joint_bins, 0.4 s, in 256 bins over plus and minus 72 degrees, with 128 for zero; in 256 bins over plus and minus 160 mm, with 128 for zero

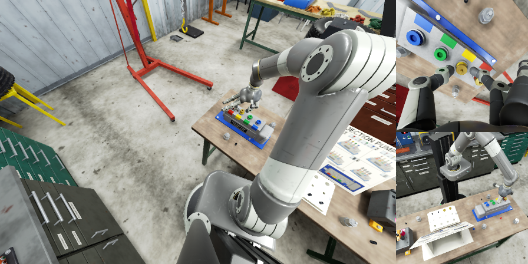R joints -2 30 11 102 -22 57 -101, 597 100 163, 0 0 -100, -21 98 0, 35, tips 0 -30 176, 30 123 159, 0 28 178, -30 121 160. Torso joints 818. Base. Camera 2 180 819, 46 17 -87, 35 -94 0

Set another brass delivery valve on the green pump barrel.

128 126 128 127 127 131 127 58 128 128 128 128 128 128 128 128 128 128 129 127 128 128 128 128
